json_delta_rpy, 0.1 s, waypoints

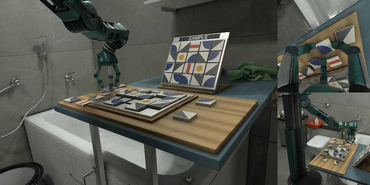R 510 301 40, -4 -1 -100, 61 -79 -2, 53, tips 0 -35 152, 30 17 153, -30 18 152. Base. Camera 43 -473 211, 62 75 -24, 75 -65 -8

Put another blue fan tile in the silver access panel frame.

{"arm": {"position": {"x": 0.1, "y": 0.1, "z": -7.1}, "rotation": {"roll": 0.1, "pitch": -0.1, "yaw": 0.0}, "grip": 0.31, "thumb": {"thumb_x": 0.0, "thumb_y": 4.0, "thumb_z": 0.0}, "index": {"index_x": -4.0, "index_y": -3.0, "index_z": 0.0}, "middle": {"middle_x": 4.0, "middle_y": -2.0, "middle_z": 0.0}}, "base": {"forward": -0.2, "left": 0.0, "turn_left": 0.0}}
